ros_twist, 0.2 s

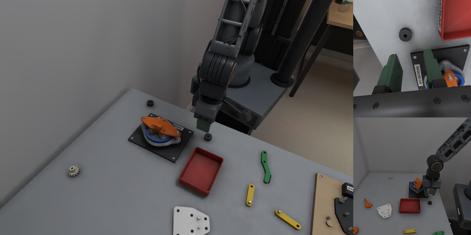R 361 87 86, 1 1 -100, 97 23 1, 36. Base. Camera 758 279 566, -54 -41 -74, -65 76 5

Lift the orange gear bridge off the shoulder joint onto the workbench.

twist: {linear: {x: 0.137, y: -0.131, z: 0.087}, angular: {x: 0.00, y: 0.00, z: 0.00}}
gripper: {position: 0.036}
cmd_vel: {linear: {x: 0.000, y: 0.000}, angular: {z: 0.00}}
